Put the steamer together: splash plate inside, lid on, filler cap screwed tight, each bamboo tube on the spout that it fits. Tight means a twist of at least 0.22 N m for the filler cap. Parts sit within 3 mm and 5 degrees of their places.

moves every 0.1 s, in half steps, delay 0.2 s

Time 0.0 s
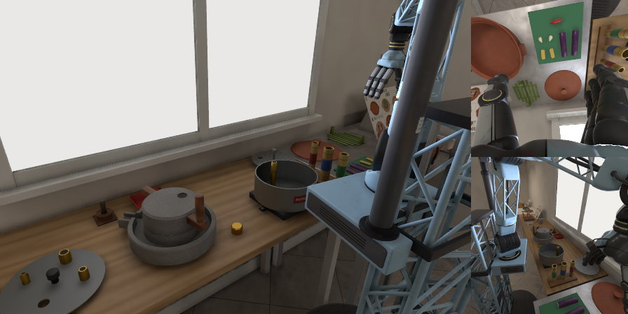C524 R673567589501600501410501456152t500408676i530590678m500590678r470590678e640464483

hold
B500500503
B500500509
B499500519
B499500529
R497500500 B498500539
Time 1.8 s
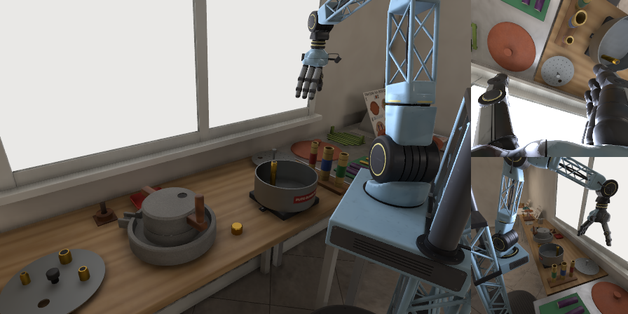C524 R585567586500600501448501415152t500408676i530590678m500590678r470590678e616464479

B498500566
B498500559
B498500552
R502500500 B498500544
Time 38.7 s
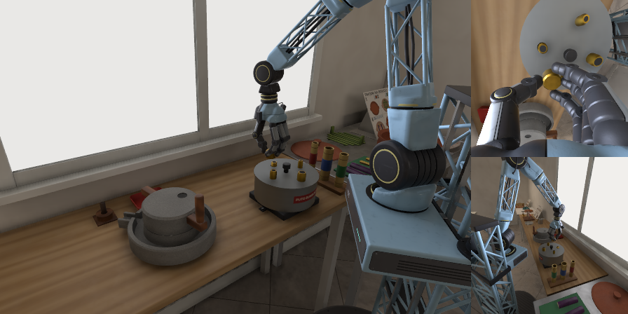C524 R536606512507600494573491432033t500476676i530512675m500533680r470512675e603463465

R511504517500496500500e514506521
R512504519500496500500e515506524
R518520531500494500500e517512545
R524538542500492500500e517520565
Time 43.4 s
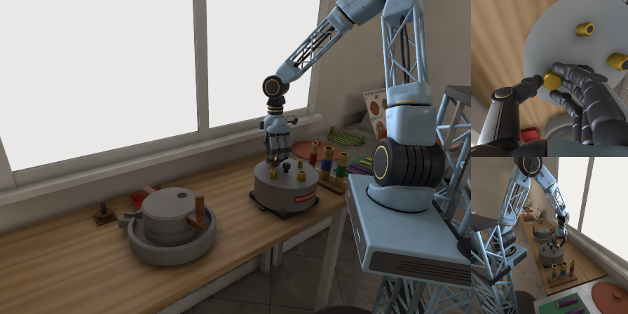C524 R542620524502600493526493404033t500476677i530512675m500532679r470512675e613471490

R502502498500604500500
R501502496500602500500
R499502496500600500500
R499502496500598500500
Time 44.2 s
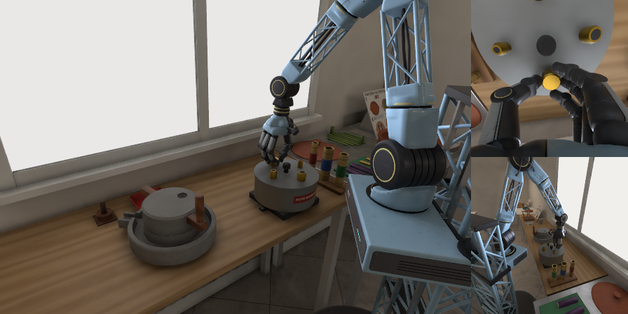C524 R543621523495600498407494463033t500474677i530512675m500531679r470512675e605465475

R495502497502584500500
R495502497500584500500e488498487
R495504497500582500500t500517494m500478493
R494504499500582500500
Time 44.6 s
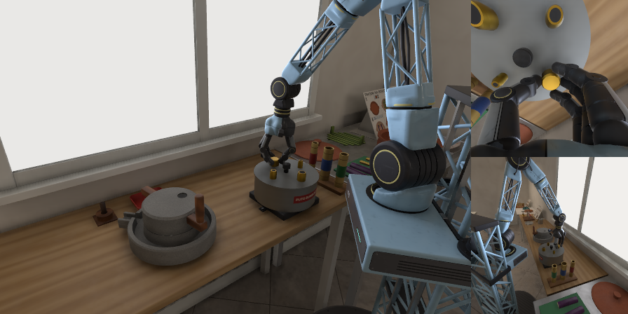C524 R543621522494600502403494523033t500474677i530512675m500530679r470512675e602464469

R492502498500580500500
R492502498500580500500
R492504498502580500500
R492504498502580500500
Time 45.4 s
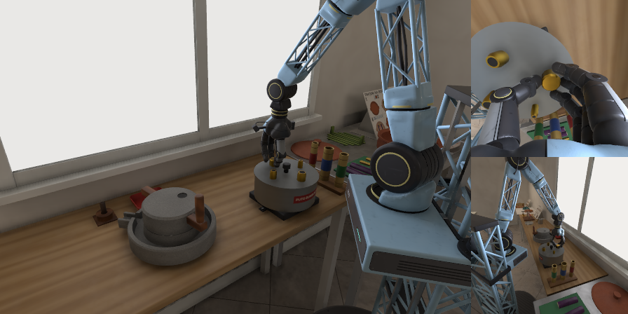C524 R542621522499600506483494598033t500474677i530512675m500530679r470512675e596464464

R491502502502584500500
R493502505502586500500e483504502
R493502505500588500500
R493502505500588500500
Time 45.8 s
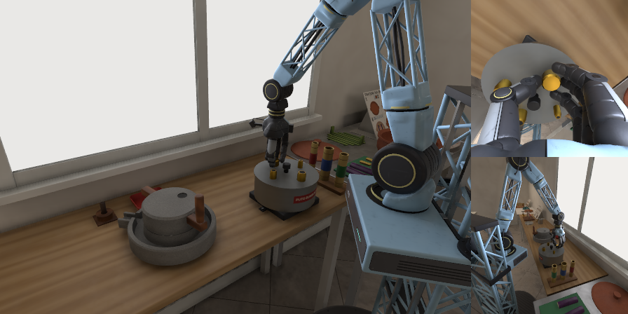C524 R542621522502600506542494591033t500475677i530512675m500531679r470512675e592464463

R495502505500590500500
R494502507500594500500
R496502507500596498500t500515495m500476492
R496502507500598498500
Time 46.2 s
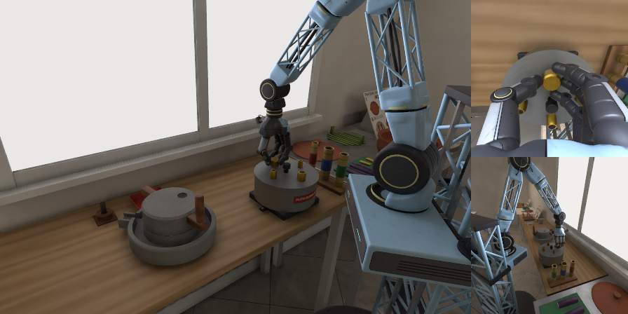C524 R541621522505600503588494548033t500475676i530512675m500531679r470512675e588465463

R498502508502600500500
R499502506502602500500e487504501
R501502504500604500500
R501502504500592500500
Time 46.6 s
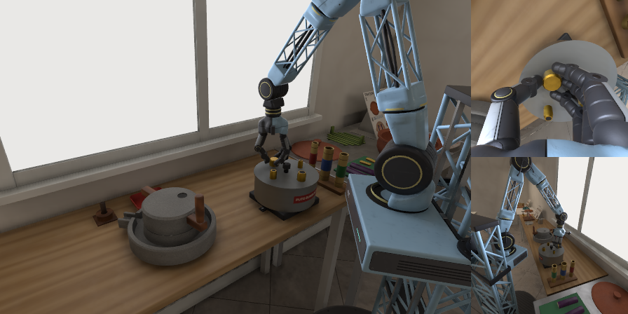C524 R541621523506600499598494479033t500476676i530512675m500532679r470512675e584466463

R500500502500562500500
R500500502500536500500
R500502502500524500500
R500502500500522500500e484504490
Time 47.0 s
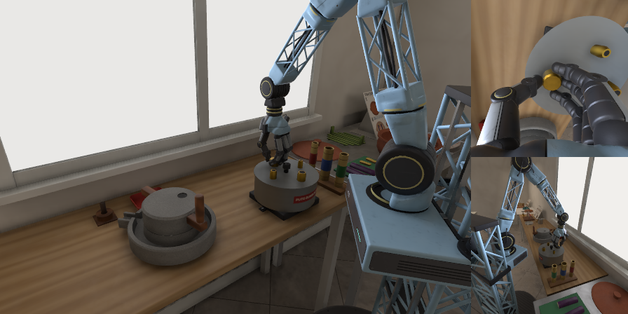C524 R542621524504600496572494430033t500476676i530512675m500532679r470512675e582466462

R500502500500522500500e472506479
R498502500500520500500e463508471
R498500500500514500500
hold
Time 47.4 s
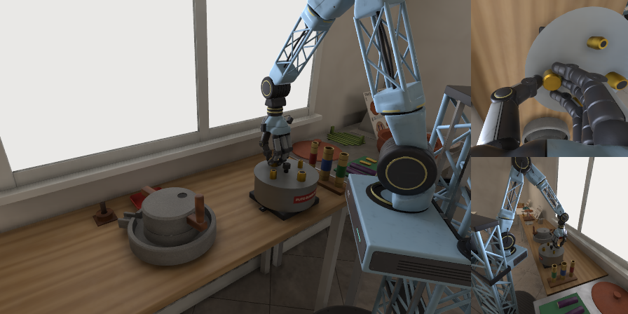C524 R542621524503600495560494420033t500476676i530512675m500532679r470512675e579467460

hold
hold
Rt500508498m500484496e491502494
R498498500t500501500m500497500
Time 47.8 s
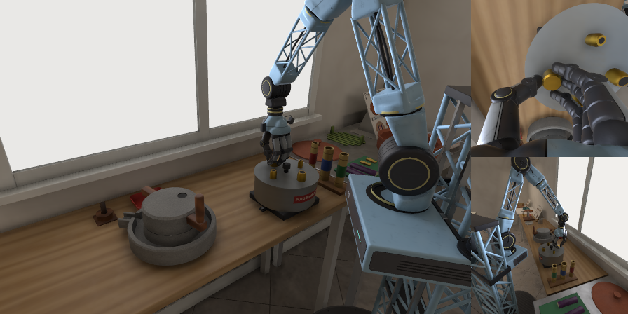C524 R542621524503600495556494417033t500476676i530512675m500532679r470512675e577467458

R498496500t500499500i500501500m500501500r500501500e490502490
R498492500e494500489
R498482498500492498500t500499499i500502500m500500499r500502500
R501474496500482498500i500502500m500500499r500502500
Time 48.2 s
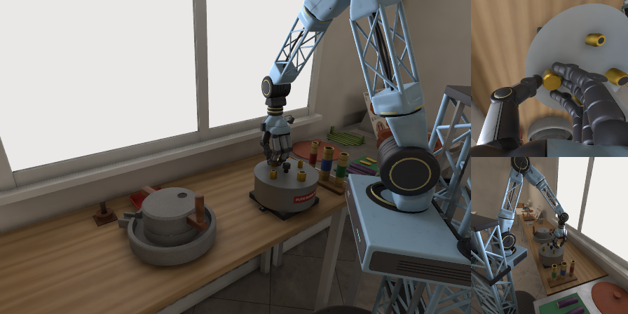C524 R542621524503600495556494417037t500474677i530512675m500534680r470513675e575468456

R503476497500462500500t500496499i500505500m500503499r500505500
R503482497500440502500t500493500i500513502m500506500r500513502
R500490498500418500500t500490500i500517502m500508500r500517502
R500496500500406500500i500515502r500515502
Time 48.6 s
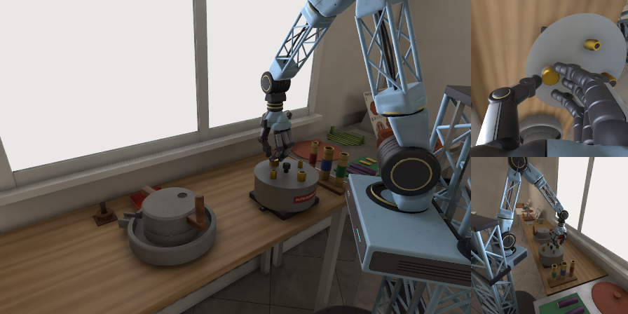C524 R542616523504600496571494430040t500472676i530516675m500536678r470516675e578466454

R500500500500402500500i500510501m500502500r500510501
R500500500500402500500m500499500
R500500498500404500500m500498500
R500500498500406500500m500497500
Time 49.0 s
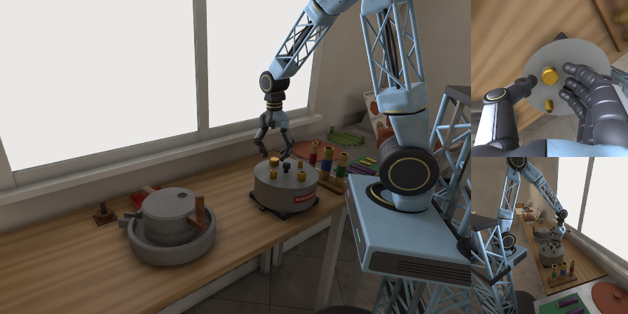C524 R542615523506600500599494490054t500464676i530533678m500542678r470533678e582465455

R500500498500406500500m500497500
R502500500498408502500m500497500
R500500500498410502500m500497500
R500500500500412500500m500496499
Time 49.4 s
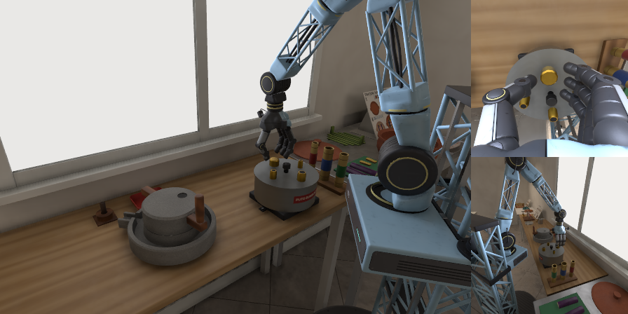C524 R542615523505600504583493556052t500463676i530534678m500539679r470534678e586464455

R500500498500414500500
R502500498500416502500m500498500
R502500500500418502500
R502498500500420500500
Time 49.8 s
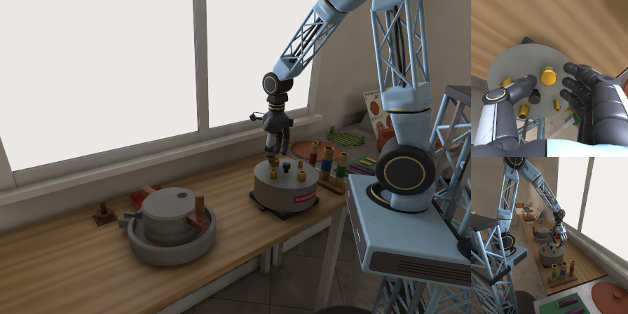C524 R542615523502600506533493594048t500463676i530534678m500535678r470534678e590463456

R500498500500420500500
R500500500500422500500
R502500500500422502500
R500500500498422502500
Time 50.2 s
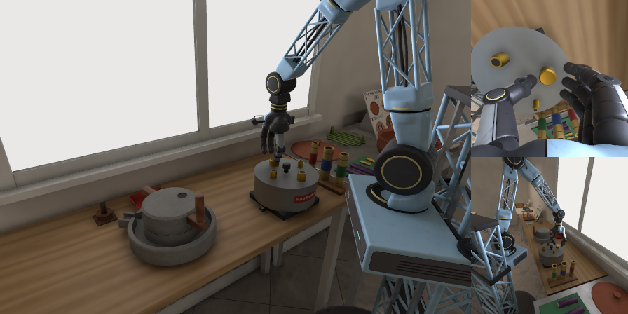C524 R542615523499600507475493597048t500463676i530534678m500535678r470534678e593463456

R500500500498422500500
R500500502500422500500
R500500500500422500500
R502500500500424500500
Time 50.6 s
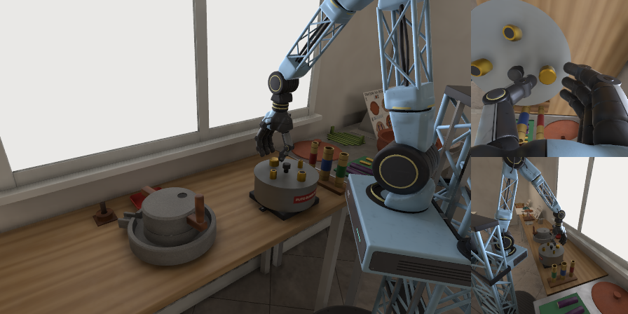C524 R542615523496600504427494568048t500463676i530534678m500535678r470534678e595462458

R500500502500422502500
R500500500500420502500
R502502500500420500500
R500506500500418500500
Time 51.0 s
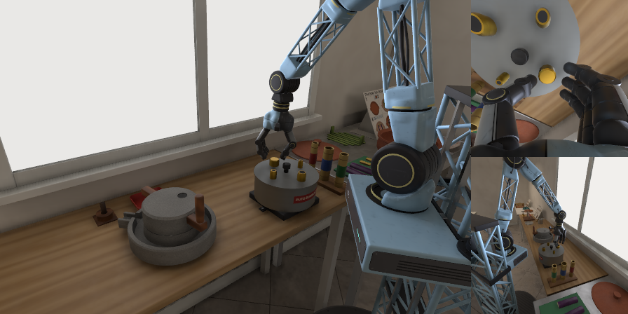C524 R542615523494600502402493518048t500463676i530534678m500535678r470534678e597463460

R500508502498416500500
R500510502500414500500
R500514502500414500500e504506529
R500516500500414500500
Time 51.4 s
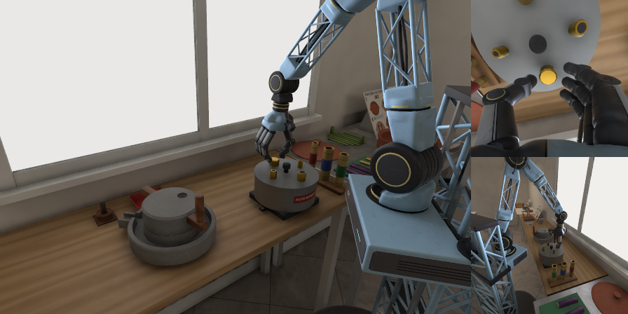C524 R542617523494600498409494459048t500463676i530534678m500535678r470534678e597463463

R500516500500420502500
R500514500500436502500
R500510500500464500500
R500504500
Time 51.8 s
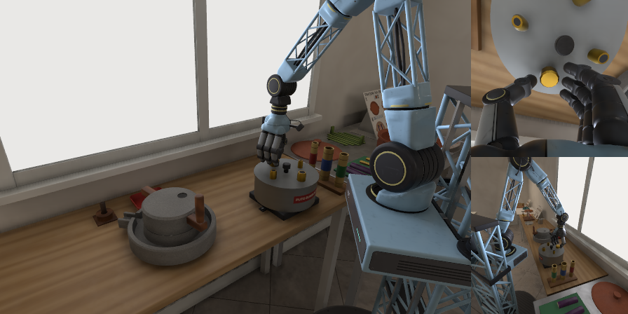C524 R542620523496600495448494415048t500463676i530534678m500535678r470534678e597465469

hold
hold
R500500500
hold
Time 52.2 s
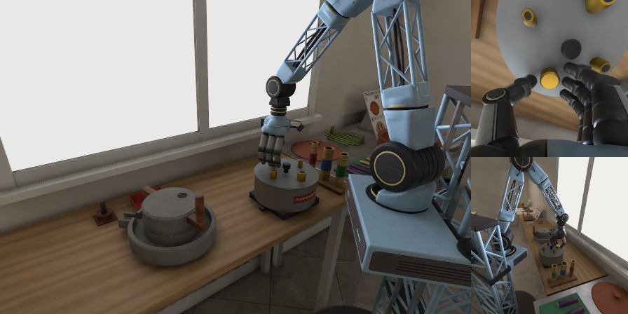C524 R542621523497600495456494410048t500463676i530534678m500535678r470534678e597465471

hold
R502498498500504500500t500503500i500498501m500497500r500498501
R506498499500506500500t500506500i500495501m500494500r500495501
R504498499500506500500t500509500i500491500m500491500r500492500
R502498500500510500500t500511500i500489500m500489500r500489500
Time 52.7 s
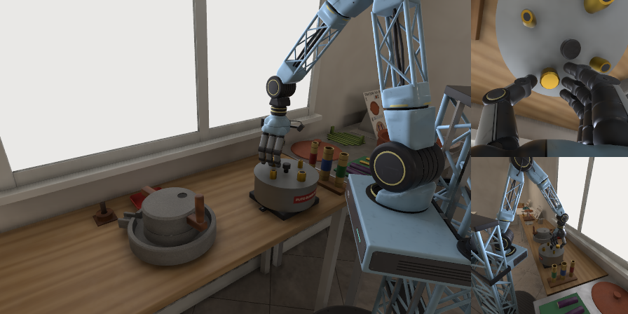C524 R542621523497600495455494411045t500465676i530533678m500533678r470533678e597465471

R500500500500534500500t500512500i500489500m500500499r500489500
R502500500500558500500t500499500i500489500r500488500
R502500498498576500500t500505498i500499499m500493498r500499499
R501500496498586500500t500514494i500497497m500486497r500498497
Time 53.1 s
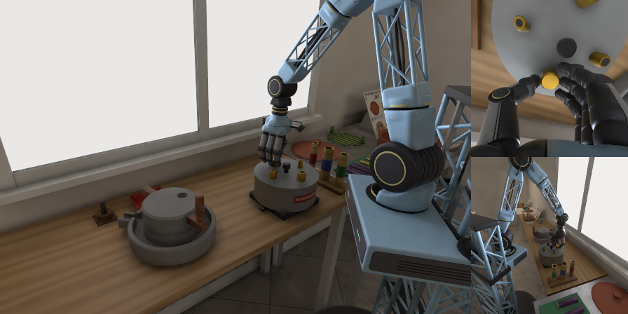C524 R543620523496600495440494420036t500472677i530521679m500531679r470522678e597465470

R500500498500590498500t500524490i500494496m500483496r500495496
R500500498500588498500t500525490i500492497m500482496r500493497
R498500498500586500500m500481495r500494498
R497500497500584500500m500480495
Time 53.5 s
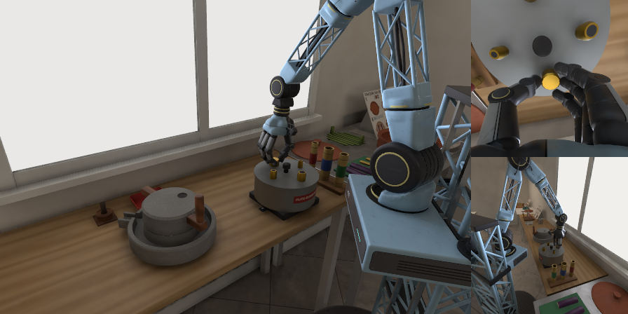C524 R543621523494600498405494470033t500473675i530515675m500530678r470516675e596464467

R497500497500580498500t500523491
R494500499500578498500m500479494
R494498499500578498500
R494498499500580498500
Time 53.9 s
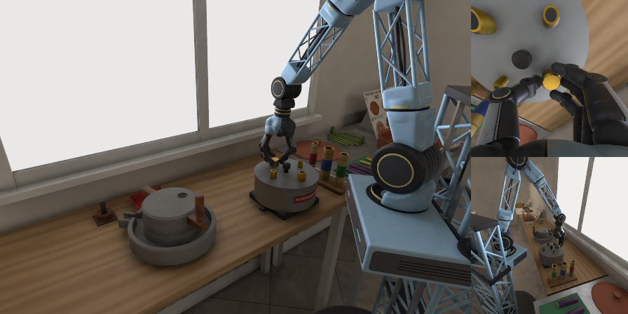C524 R544621522494600501404494529033t500474675i530511674m500531679r470512674e595464463

R496500501500580498500
R496500501500578498500
R496500501500578498500
R495500503500578498500
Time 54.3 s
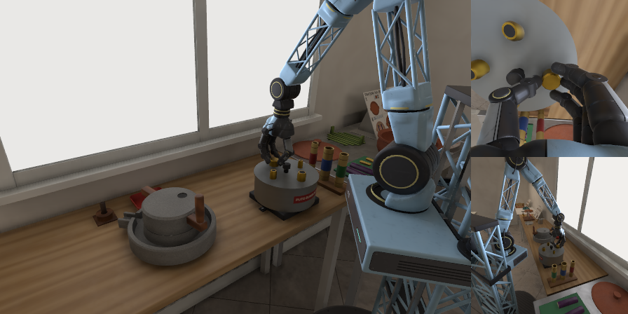C524 R543621522495600504436494576033t500474675i530511674m500531679r470512674e592463460

R495500503500580498500
R495500503500580498500
R497498503500582498500
R497498505500584498500
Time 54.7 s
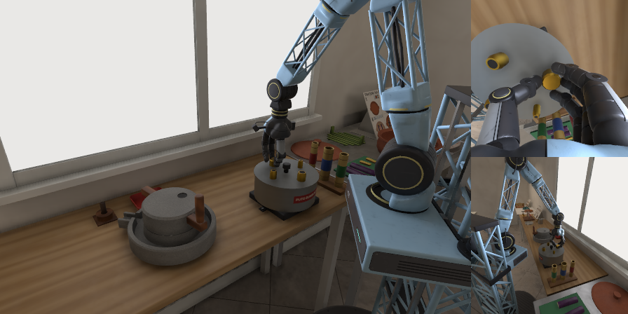C524 R543621521499600506488494599033t500475675i530511674m500531679r470512674e589464458

R497500505500586500500
R499500506500586500500
R499500506500588500500
R501500506500590498500
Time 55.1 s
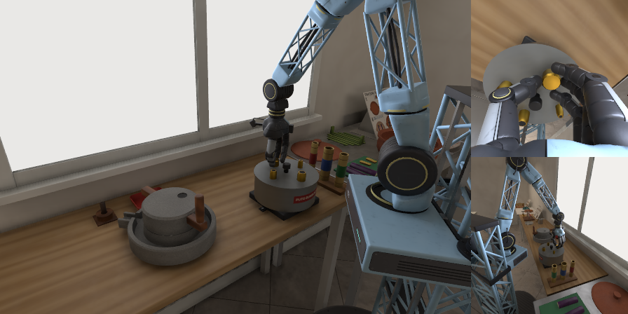C524 R542621522503600506547494588033t500475675i530511674m500531679r470512674e585465456

R501498506498592498500
R501500504498596500500
R503500505500598500500
R503498505500600498500
